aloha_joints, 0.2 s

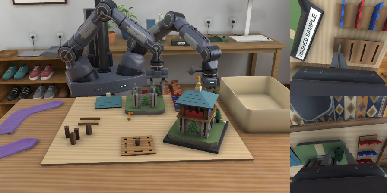R joints -54 63 -8 78 -19 53 82, 428 169 55, 17 -6 -98, 35 94 0, 41. L joints 8 56 -7 51 -15 70 63, 632 338 61, 0 0 -100, -94 35 0, 5. Torso joints 489. Base. Camera 1653 -373 588, -86 33 -38, 37 93 -2
[0.137, 0.973, -0.115, 0.885, -0.264, 1.222, 1.098, 0.04, -0.943, 1.099, -0.148, 1.354, -0.332, 0.922, 1.425, 0.37, 0.489, 0.000, 0.000, 0.000]

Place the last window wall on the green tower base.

[0.137, 0.973, -0.115, 0.886, -0.264, 1.222, 1.098, 0.00, -0.949, 1.067, -0.145, 1.343, -0.326, 0.964, 1.414, 0.37, 0.489, 0.000, 0.000, 0.000]
